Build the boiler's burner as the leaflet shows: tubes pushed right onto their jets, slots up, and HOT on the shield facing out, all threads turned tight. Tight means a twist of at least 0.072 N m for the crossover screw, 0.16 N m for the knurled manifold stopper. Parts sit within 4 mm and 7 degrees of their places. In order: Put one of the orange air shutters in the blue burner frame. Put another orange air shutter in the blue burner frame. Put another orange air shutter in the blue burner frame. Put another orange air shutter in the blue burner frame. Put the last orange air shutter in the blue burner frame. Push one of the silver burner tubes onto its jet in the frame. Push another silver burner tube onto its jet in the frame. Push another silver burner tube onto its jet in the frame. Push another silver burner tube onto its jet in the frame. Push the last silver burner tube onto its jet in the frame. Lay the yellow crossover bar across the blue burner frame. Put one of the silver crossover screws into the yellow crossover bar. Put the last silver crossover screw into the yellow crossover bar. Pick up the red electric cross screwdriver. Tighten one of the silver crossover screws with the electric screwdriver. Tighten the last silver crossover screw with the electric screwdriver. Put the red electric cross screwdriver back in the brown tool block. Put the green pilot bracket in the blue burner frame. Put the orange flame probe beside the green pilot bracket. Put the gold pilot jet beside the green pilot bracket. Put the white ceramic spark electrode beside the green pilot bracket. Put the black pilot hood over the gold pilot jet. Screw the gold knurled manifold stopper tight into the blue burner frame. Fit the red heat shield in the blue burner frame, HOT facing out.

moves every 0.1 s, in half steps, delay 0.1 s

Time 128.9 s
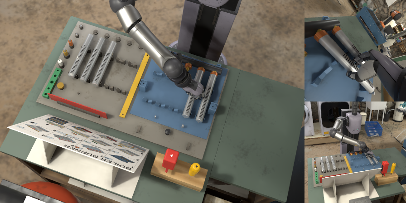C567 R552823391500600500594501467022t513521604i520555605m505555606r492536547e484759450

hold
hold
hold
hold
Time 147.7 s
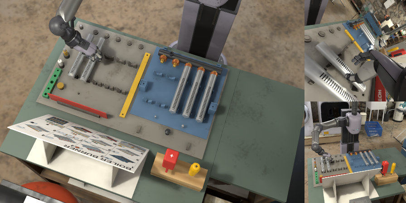C567 R451814427500600500594500467038t512514604i520564606m505564605r492534555e464757495

hold
R502506501
R502514501
R499528502
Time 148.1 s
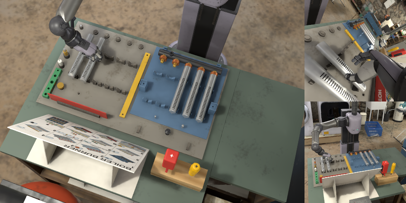C567 R451815427500600500594500467038t512514604i520564606m505564605r492534555e464757495

R499538502
R499538502
R502532501
hold
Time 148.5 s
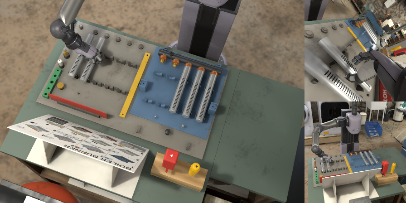C567 R451821427500600500594500467038t512514604i520564606m505564605r492534555e464759493

hold
hold
R502500501
hold
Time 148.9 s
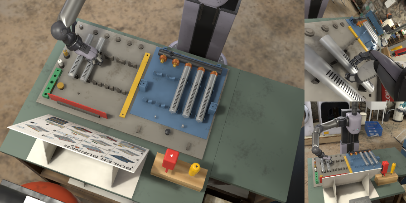C567 R451822427500600500594500467038t512514604i520564606m505564605r492534555e464759493

hold
hold
hold
Rt500505500i500494499m500495500
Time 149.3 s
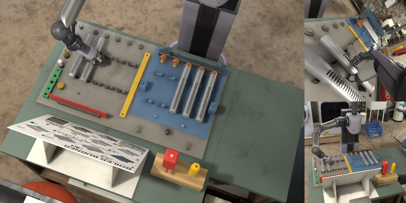C567 R451823427500600500594500467038t512514604i520564606m505564605r492534555e464759493

hold
Ri500494500
Rt500504500i500496500m500496500
Rt500504500i500496500m500496500
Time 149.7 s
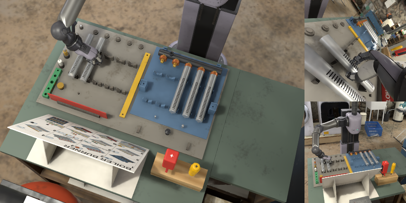C567 R451823427500600500594500467027t512519604i520558605m505559605r492534555e464759493

Ri500499500m500496500
Ri500498500m500499500
Rt501511497i499494498m500495498r500500498
Rt502519494i499490497m500491496
